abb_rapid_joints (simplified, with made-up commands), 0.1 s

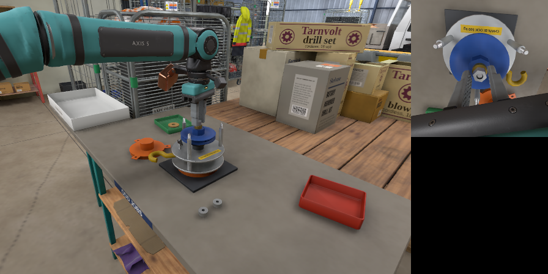R joints 0 5 88 0 87 -106, 713 5 177, -1 0 -100, -96 -28 1, 27. Base. Camera 260 -521 454, 61 66 -43, 74 -67 2
MoveAbsJ [-0.5,5.3,87.7,-0.1,87.1,-105.8], v10, fine, tool0;
g_MoveTo 27.4;
Set_base [0.0,0.0,0.0];

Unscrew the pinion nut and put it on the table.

MoveAbsJ [-0.4,5.1,88.1,0.0,86.5,-73.9], v20, fine, tool0;
Set_base [-0.1,0.0,0.0];
